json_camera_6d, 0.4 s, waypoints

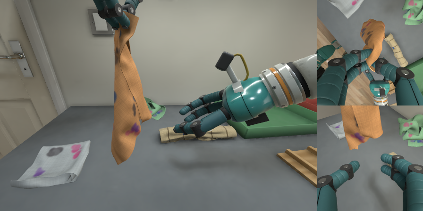R 57 33 281, -72 37 58, 44 -41 80, 38, tips 0 -28 146, 12 27 147, -12 27 147. L -62 -147 221, 1 90 44, 54 -38 75, 0, tips 0 5 143, 12 -5 146, -12 -4 145. Base. Head 0 26. Camera 294, 0 -90 -44
{"right": {"position": [0.057, 0.033, 0.281], "rotation": [-0.536, -0.834, -0.130, 0.437, -0.406, 0.802], "gripper": 0.038, "thumb": [0.000, -0.028, 0.146], "index": [0.012, 0.027, 0.147], "middle": [-0.012, 0.027, 0.147]}, "left": {"position": [-0.062, -0.147, 0.221], "rotation": [-0.841, -0.236, 0.487, 0.541, -0.376, 0.752], "gripper": 0.000, "thumb": [0.000, 0.005, 0.143], "index": [0.012, -0.005, 0.146], "middle": [-0.012, -0.004, 0.145]}, "base": [0.000, 0.000, 0.000], "head": [0.000, 0.453]}

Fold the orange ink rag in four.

{"right": {"position": [0.043, 0.036, 0.274], "rotation": [-0.488, -0.867, -0.101, 0.524, -0.384, 0.760], "gripper": 0.038, "thumb": [0.000, -0.028, 0.146], "index": [0.012, 0.027, 0.147], "middle": [-0.012, 0.027, 0.147]}, "left": {"position": [-0.068, -0.146, 0.219], "rotation": [-0.956, -0.128, 0.265, 0.294, -0.426, 0.855], "gripper": 0.000, "thumb": [0.000, -0.009, 0.135], "index": [0.012, 0.007, 0.139], "middle": [-0.012, 0.008, 0.139]}, "base": [0.000, 0.000, -0.001], "head": [0.000, 0.455]}
